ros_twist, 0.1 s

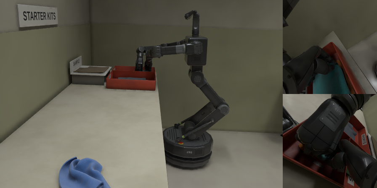R 509 -196 57, 1 -7 -100, -6 100 -7, 4, tips 17 30 126, 25 49 125, 4 50 127, -12 47 122, -27 49 110. L 417 -199 57, 0 0 -100, -6 100 0, 1, tips 15 -33 125, 25 -49 125, 3 -49 126, -13 -47 122, -27 -49 109. Base. Camera 353 2419 602, 5 -96 -29, -100 -6 4

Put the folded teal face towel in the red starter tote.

right_twist: {linear: {x: -0.003, y: 0.003, z: 0.000}, angular: {x: 0.00, y: 0.00, z: 0.00}}
right_gripper: {position: 0.000}
right_thumb: {thumb_x: -0.011, thumb_y: -0.074, thumb_z: 0.029}
right_index: {index_x: 0.007, index_y: 0.055, index_z: 0.015}
right_middle: {middle_x: -0.005, middle_y: 0.060, middle_z: 0.011}
right_ring: {ring_x: -0.001, ring_y: 0.035, ring_z: 0.002}
right_little: {little_x: -0.015, little_y: 0.040, little_z: 0.000}
left_twist: {linear: {x: 0.000, y: 0.000, z: 0.000}, angular: {x: 0.00, y: 0.00, z: 0.00}}
left_gripper: {position: 0.001}
left_thumb: {thumb_x: -0.008, thumb_y: 0.070, thumb_z: 0.025}
left_index: {index_x: 0.009, index_y: -0.066, index_z: 0.020}
left_middle: {middle_x: -0.001, middle_y: -0.055, middle_z: 0.010}
left_ring: {ring_x: 0.000, ring_y: -0.036, ring_z: 0.001}
left_little: {little_x: -0.014, little_y: -0.046, little_z: 0.005}
cmd_vel: {linear: {x: 0.000, y: 0.000}, angular: {z: 0.00}}
